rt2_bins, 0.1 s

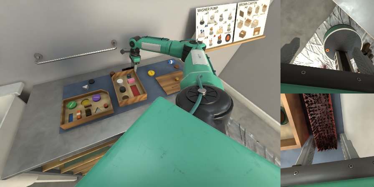R 593 -573 35, 6 11 -99, 88 -48 0, 51. L 447 306 345, 0 0 -100, 0 -100 0, 110. Base. Head -50 50. Camera 91 -70 566, 42 -48 -77, -76 -64 -1

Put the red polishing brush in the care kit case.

0 128 128 128 128 128 128 187 128 128 128 128 128 128 0 128 128 128 128 128
